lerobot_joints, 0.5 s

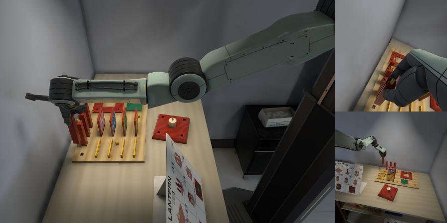R joints 15 57 33 -38 -81 102, 790 -316 234, 23 -7 -97, -32 -95 0, 7, tips 19 39 148, 22 75 150, 8 54 76, -14 51 68. Torso joints 749. Base. Camera 648 402 846, -24 -71 -66, -96 29 3
{"j1.pos": 14.6, "j2.pos": 56.5, "j3.pos": 33.2, "j4.pos": -38.1, "j5.pos": -81.0, "j6.pos": 101.8, "grip.pos": 6, "thumb_x.pos": 19.3, "thumb_y.pos": 38.7, "thumb_z.pos": 148.4, "index_x.pos": 21.5, "index_y.pos": 75.3, "index_z.pos": 149.9, "middle_x.pos": 8.4, "middle_y.pos": 53.7, "middle_z.pos": 76.1, "ring_x.pos": -13.7, "ring_y.pos": 51.2, "ring_z.pos": 68.1, "t1.pos": 749.2, "forward.pos": 0.0, "left.pos": 0.0, "turn_left.pos": 0.0}

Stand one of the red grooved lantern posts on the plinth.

{"j1.pos": 15.2, "j2.pos": 46.5, "j3.pos": 53.0, "j4.pos": -38.0, "j5.pos": -88.9, "j6.pos": 95.8, "grip.pos": 0, "thumb_x.pos": 20.5, "thumb_y.pos": 51.6, "thumb_z.pos": 144.8, "index_x.pos": 23.0, "index_y.pos": 62.3, "index_z.pos": 145.8, "middle_x.pos": 8.3, "middle_y.pos": 53.2, "middle_z.pos": 76.4, "ring_x.pos": -13.7, "ring_y.pos": 51.7, "ring_z.pos": 67.5, "t1.pos": 749.3, "forward.pos": 0.1, "left.pos": 0.0, "turn_left.pos": 0.0}
